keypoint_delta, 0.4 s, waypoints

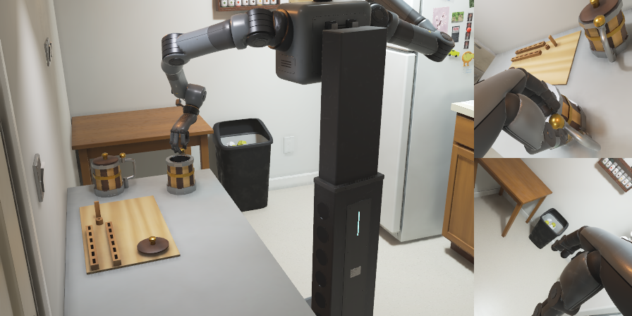R 530 261 2215, 0 100 0, -49 0 87, 96, tips 17 -13 122, 29 106 123, 6 107 125, -18 107 121. L -240 635 1883, 0 100 1, 49 -1 87, 31, tips 17 -23 123, 26 -70 125, 6 -70 125, -13 -40 67. Base. Camera 1603, -1 34 94, 100 3 0

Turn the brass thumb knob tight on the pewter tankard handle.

R500500500 L500500498459500504540500496t500500500i500500500m500500500r500500500 B500500500
